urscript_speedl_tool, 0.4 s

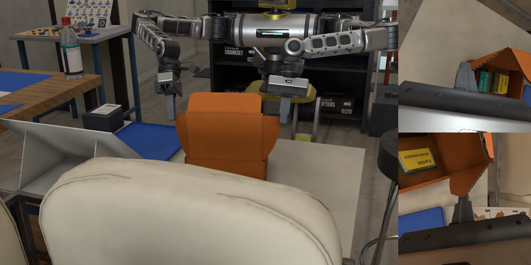R -100 449 1212, 2 83 -56, -18 -55 -82, 0. L 219 449 1151, -19 85 -49, -97 -10 20, 0. Base. Camera 640, -2 38 92, 100 4 0

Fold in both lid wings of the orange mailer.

speedl(in_tool([0.066, 0.027, 0.017, 0.23, 0.30, -0.02]), a=5) # right
rq_move(155) # right
speedl(in_tool([-0.036, 0.073, -0.010, -0.32, -0.52, -0.11]), a=5) # left
rq_move(255) # left
set_base([0.000, 0.000, 0.000])
